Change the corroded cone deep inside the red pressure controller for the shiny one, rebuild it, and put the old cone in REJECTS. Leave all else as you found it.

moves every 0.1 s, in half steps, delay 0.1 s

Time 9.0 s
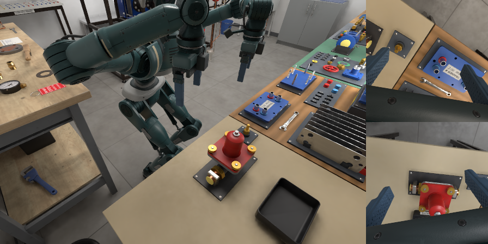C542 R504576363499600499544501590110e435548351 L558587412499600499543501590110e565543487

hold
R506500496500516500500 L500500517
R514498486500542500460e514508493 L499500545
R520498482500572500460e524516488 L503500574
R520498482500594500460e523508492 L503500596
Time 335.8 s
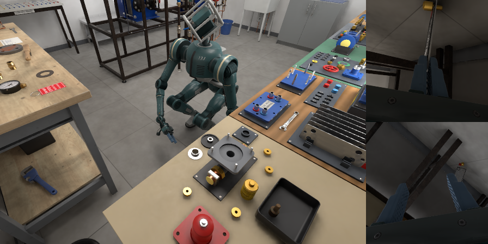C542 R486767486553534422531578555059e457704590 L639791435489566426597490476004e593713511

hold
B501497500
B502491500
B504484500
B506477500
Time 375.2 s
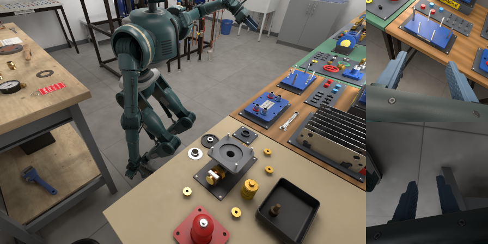C542 R421773416476596512458500409029e441646410 L606580537576555464457500409060e529575616

B499503503
B502503501
B504507503
B506512505
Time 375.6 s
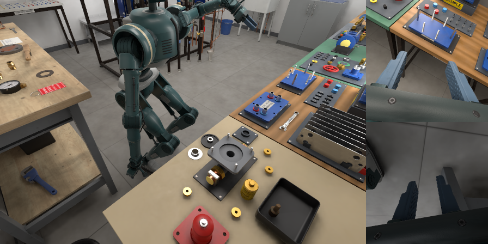C542 R422773418476596512459501409029e442646412 L606579540576555465458500409060e527575620

B508517508
B510521510
B512524512
B514528513
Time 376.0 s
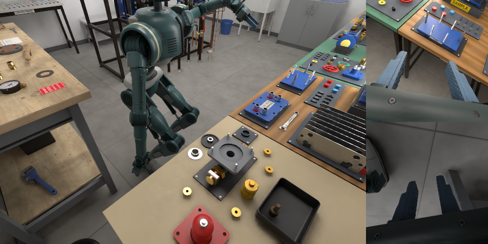C542 R431773422475596511461501408029e449646416 L611579549577555467461500408060e530575626

B516531515
B517534516
B518535517
B518537518
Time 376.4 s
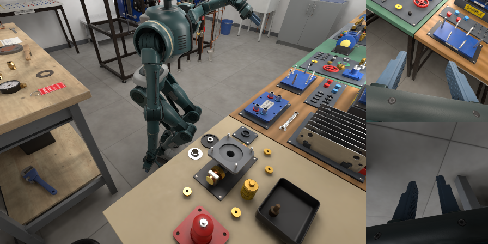C542 R446773430475596510465501406029e464646425 L621580565578555471465500406060e536575637

B519539519
B520540519
B520540519
B520540519
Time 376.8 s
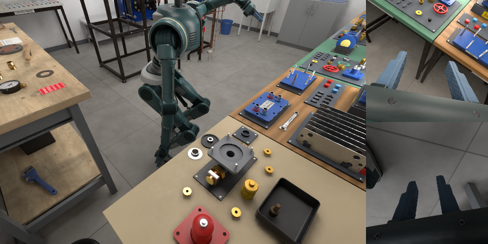C542 R464773441474596509470501405029e482646437 L631580586580555475470500405060e542575653

B519539518
B519537518
B518536517
B517534516
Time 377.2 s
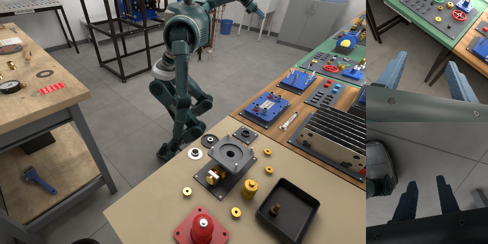C542 R481773453474596507475500403029e500646450 L640580606581555479475500403060e548575669

B515531515
B514528514
B512524512
B511521510
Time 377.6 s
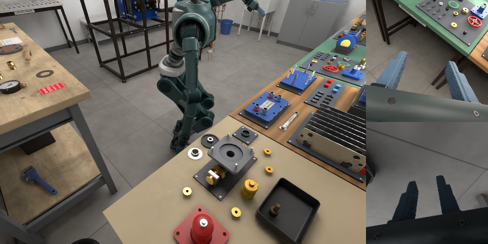C542 R494773463473596506479500402029e513646461 L647580623582555483479500402060e552575682

B509517508
B507513506
B504508504
hold
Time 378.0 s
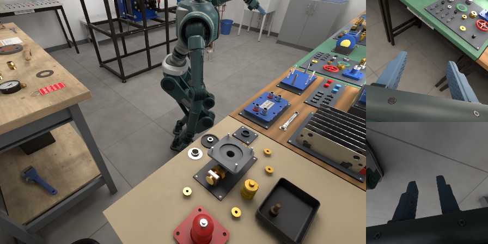C542 R501773469473596505482500402029e521646468 L650580632582555484481500402060e554575690

hold
hold
hold
hold
R500502500 L500502500
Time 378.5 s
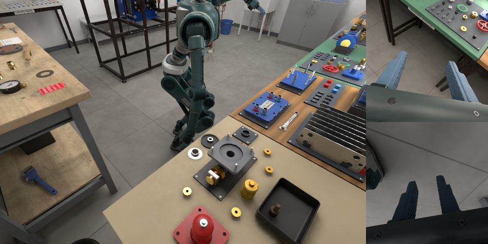C542 R501773469473596505482501402029e522646469 L650580632582555485482500402060e554575690

R500508500e500508500 L500508500e500508500
R500518500e503518499 L500520500e500520500
R502530501e503530497 L500530500e500532500
R500542500e495542502 L500540500e500540500
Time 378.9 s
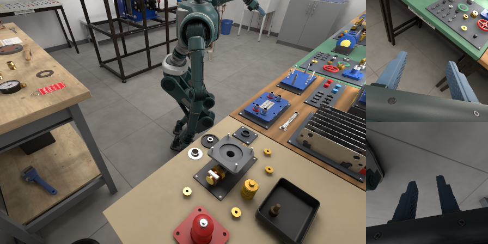C542 R501775469473596506482501402029e522647469 L650582632582555485481500402060e554577690

R500552500e486550514 L500548500e497544501
R498556499e478556523 L500556500e497546501
R498550499e488550515 L500550500e497546501
R499544497e497544501 L500544500e500544500
